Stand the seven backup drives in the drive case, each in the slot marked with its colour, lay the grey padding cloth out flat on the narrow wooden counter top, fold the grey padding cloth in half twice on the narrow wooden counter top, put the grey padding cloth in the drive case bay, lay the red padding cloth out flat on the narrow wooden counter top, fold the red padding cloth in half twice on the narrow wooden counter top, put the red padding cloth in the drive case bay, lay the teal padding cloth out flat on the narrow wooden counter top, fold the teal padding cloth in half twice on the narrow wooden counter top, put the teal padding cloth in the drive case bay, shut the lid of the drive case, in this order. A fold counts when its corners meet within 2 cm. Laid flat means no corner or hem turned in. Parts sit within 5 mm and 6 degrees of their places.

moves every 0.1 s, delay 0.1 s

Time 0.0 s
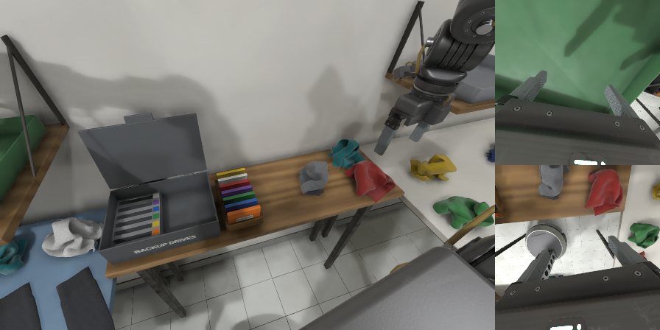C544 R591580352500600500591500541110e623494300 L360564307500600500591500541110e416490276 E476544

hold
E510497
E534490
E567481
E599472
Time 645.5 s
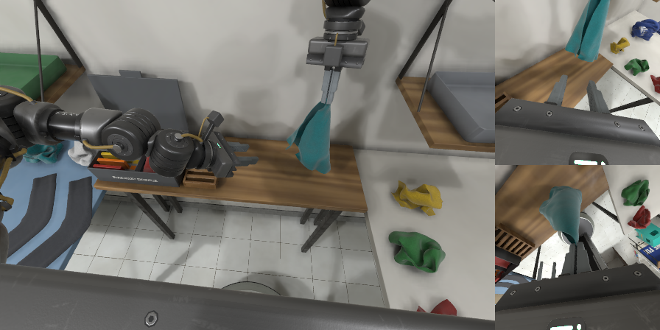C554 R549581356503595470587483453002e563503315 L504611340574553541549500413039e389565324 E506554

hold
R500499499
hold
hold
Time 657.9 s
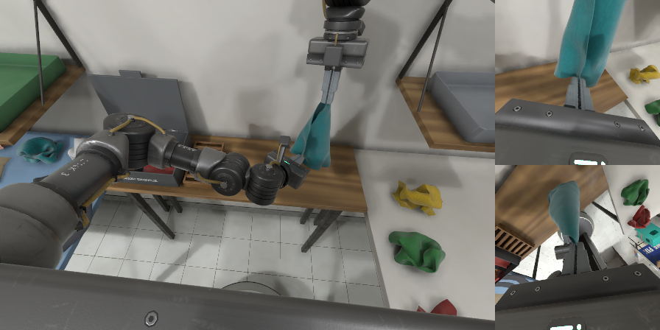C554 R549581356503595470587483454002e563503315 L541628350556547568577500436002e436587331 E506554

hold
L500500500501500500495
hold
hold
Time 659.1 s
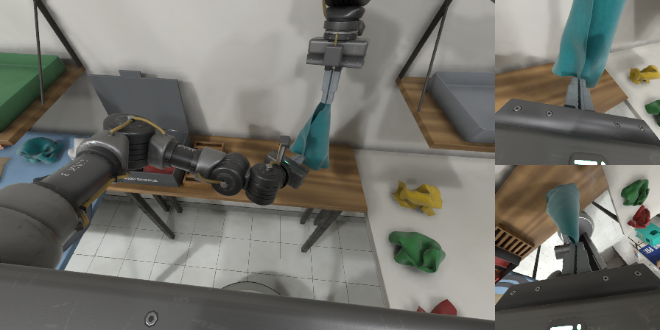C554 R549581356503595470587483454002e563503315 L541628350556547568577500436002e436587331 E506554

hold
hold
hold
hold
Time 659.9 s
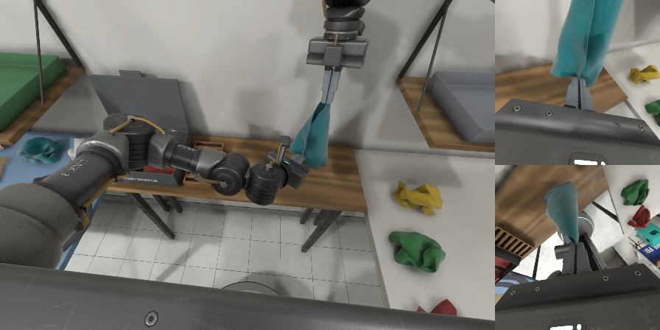C554 R549581356503595470587483454002e563503314 L541628350557547568577500436002e436588330 E506554

R499500498502494501500 L494499499499503503500e491501499
R498501497502491501500 L492498498500504503500e489500500
R499501497503488501500 L489497499499505504500e486502498
R499501496503486501500 L487498498499505505500e484506496
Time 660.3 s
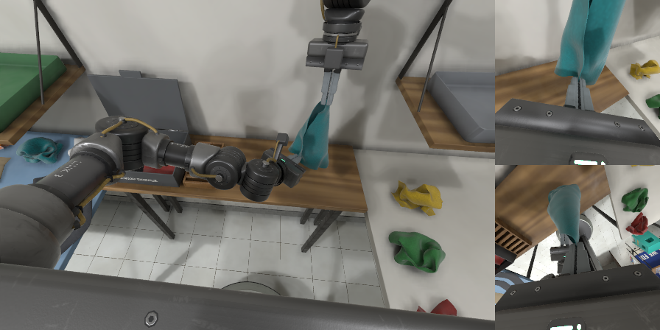C554 R548581355504596472591485462002e566502314 L538627349558550565574502433002e433588330 E506554

R498500496504486501500 L487498499499506506500
R498501496504485502500 L487498498499506506500
R498501496503485502500 L486497499499506506500
R499502496503485502500 L486498499499506506500
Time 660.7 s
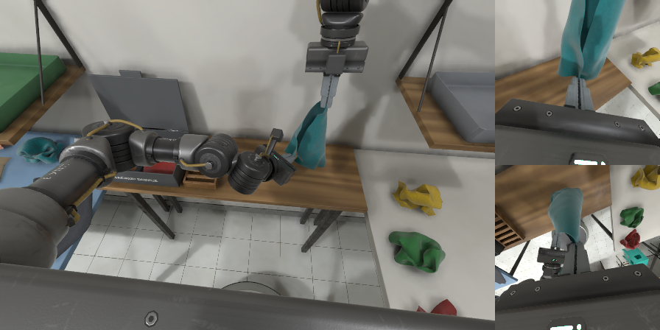C554 R548582353508597479598488481002e570499312 L533626349559555559568507427002e427589329 E506554

R498502496503486502500 L486498499499506506500
R498502496504486501500 L486498499499505506500
R498502495504486501500 L485496498499505507500
R498503494504485502500 L484496497499506507500
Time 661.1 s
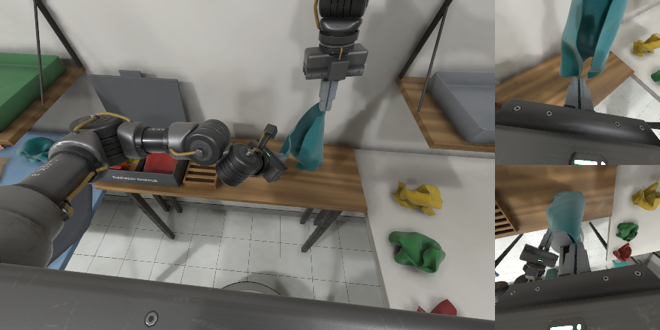C554 R547583352510598485600490501002e574497310 L527626348558561554561511422002e423586330 E506554

R497504493503485502500 L483495497499506506500
R497504493503485501500e511500498 L483495497498506506500
R497505493503485501500 L483494496498506506500
R497505493504485502500 L482494496499506506500
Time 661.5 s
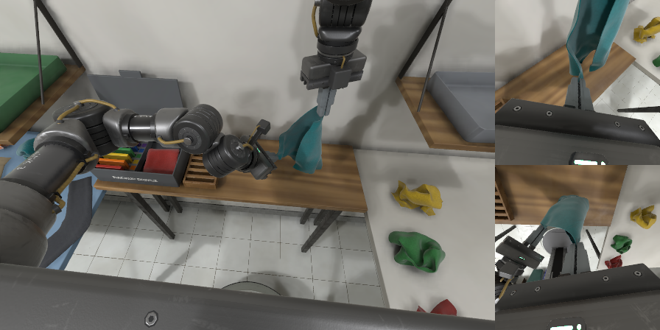C554 R546584349510599492597492521002e578495309 L520623347557566548553515417002e419579332 E506554

R497505493504486502500 L483494496499506506500
R497504493504486502500 L483493496499506506500
R497505493503486501500 L483493496499506506500
R497505492503485501500 L483494496499506506500
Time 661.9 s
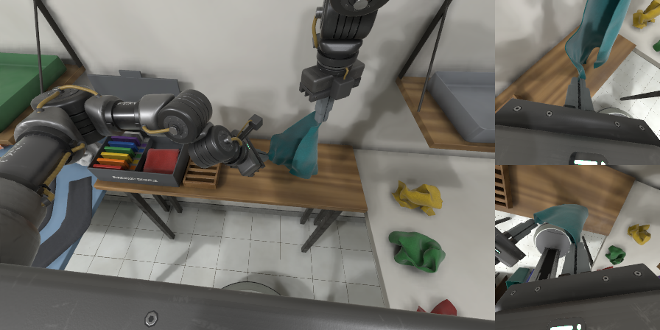C554 R545587346508600499591493540002e583495308 L513621345555572543544518412002e415572333 E506554

R497506492503485501500 L483494496499506506500
R497506491503485502500 L483493495499506507500
R497507489503485502500 L485492493499506507500
R497507488504485502500e507497496 L486492492498506506500
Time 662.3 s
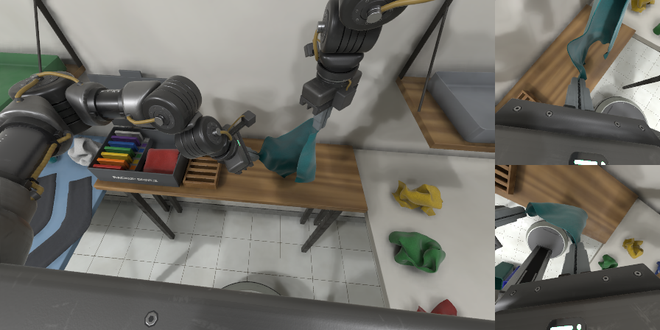C554 R543589343506600505581492558002e586495307 L506618343552577537535520409002e411565334 E506554

R497508488504486501500 L486492491498506506500
R496508488504486501500 L486491491499506506500
R496509488503485502500 L486492491499506506500
R497508488503485502500 L487492492499506506500e496477500
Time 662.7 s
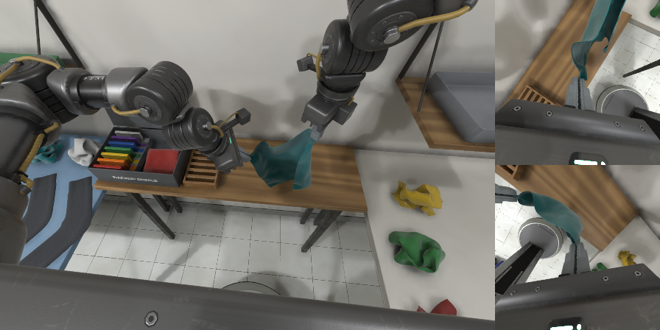C554 R542593338503599512567490573002e589494306 L501615340548582532526521406002e409558334 E506554

R497509488503486502500 L487492491499506506500e496472499
R496509487503486501500 L488492490499506506500e497474500
R496510486503485501500 L488493489499506506500e499481500
R495510486504485501500 L489492490499506506500e500477499
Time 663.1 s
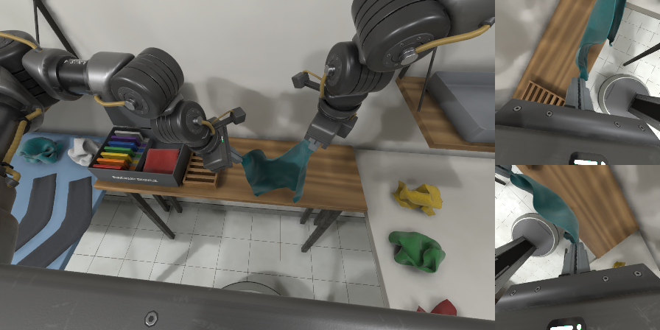C554 R540596333498599516551488585002e592495306 L495611336544586527516522404002e407548334 E506555

R496512486504485502500 L490493489498506506500e502476499
R496512486503485502500 L492493489498506506500e502477499
R497512486503486502500 L493493488499506506500e505476499
R496513486503486501500 L492494488499506506500e505476498
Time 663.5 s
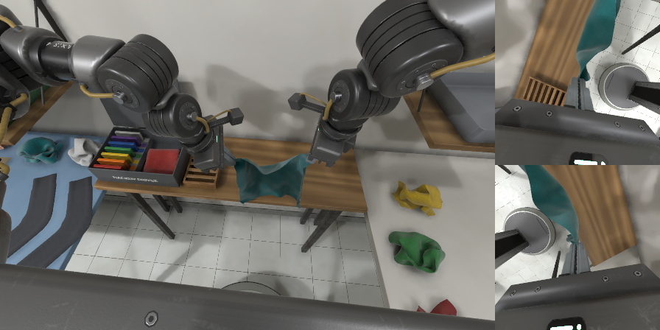C554 R539601328491598520532484593002e595498307 L491609332539590522506521402002e407540334 E506554

R496511487503487501500 L492494490499505505500e504478497
R496509489503489501500 L493495492499504505500e504482498
R498507492502492501500 L495497493499503503500e503487498
R499505495501494501500 L497498495499502502500e502494499
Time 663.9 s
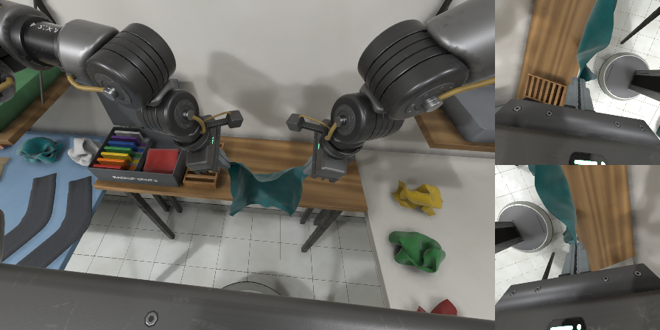C554 R537605323486597522517480597002e596501308 L488606328533592518498520402002e409530333 E506555

hold
L500499500500501501500
L500500500
hold
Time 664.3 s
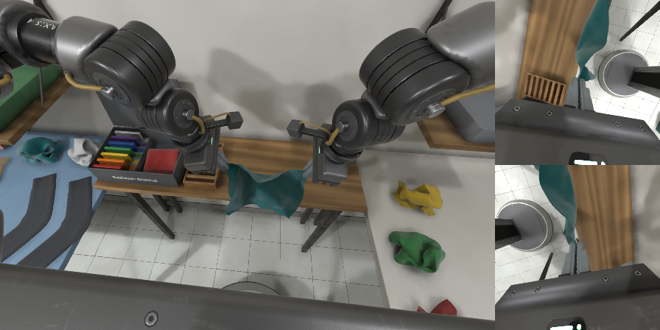C554 R537606322485596522513480597002e597503309 L488606327532593517497519402002e409529333 E506554

hold
hold
hold
hold
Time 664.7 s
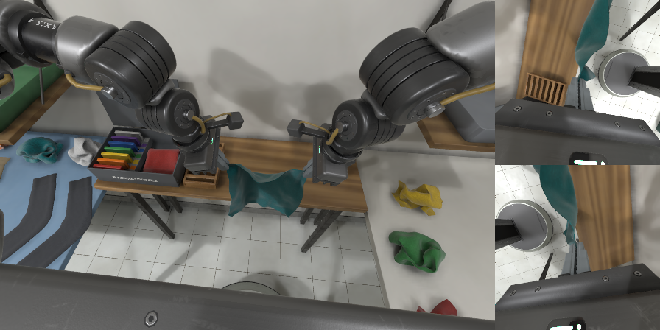C554 R537606322485596522513480597002e597503309 L488606327532593517497520402002e409529333 E506554

hold
hold
hold
hold
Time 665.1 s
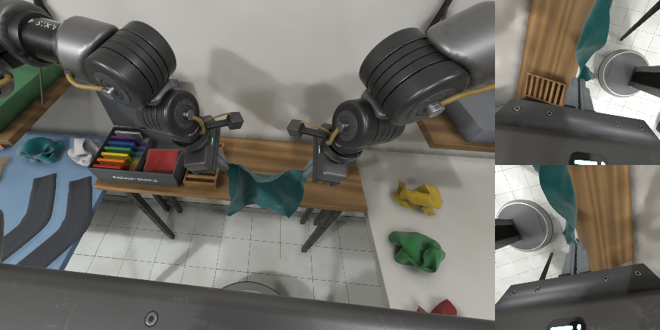C554 R537606322485596522513480597002e597503309 L488606327532593517497520402002e409529333 E506554

hold
hold
hold
hold
hold
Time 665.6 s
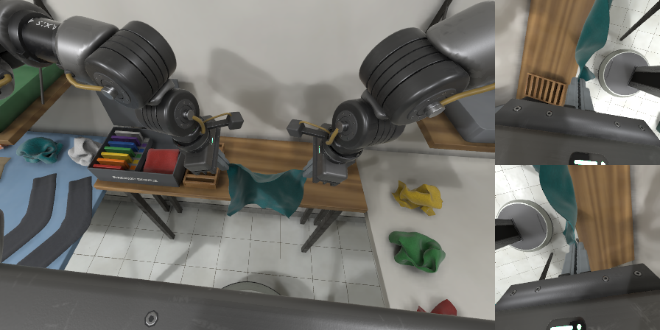C554 R537606322485596522513480597002e597503309 L488606327532593517497520402002e409529333 E506554

hold
hold
hold
hold
R500504499500500499500 L499504500
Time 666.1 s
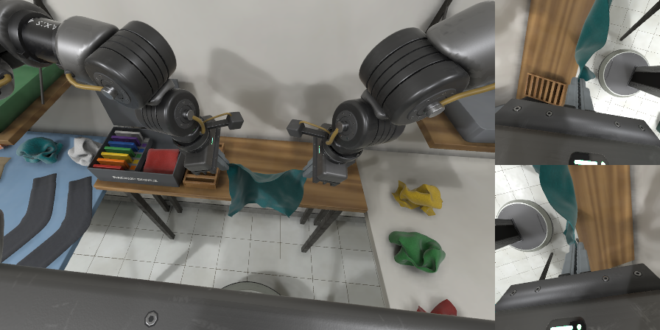C554 R537606322485596522513480597002e597503309 L488606327532593517497520402002e409529333 E506554

R500510499501500499500 L499510500501500501500
R500519500 L497519500501500502500
R500526500501500499500 L497525500502500502500
R501530500502500499500 L497530501502500503500
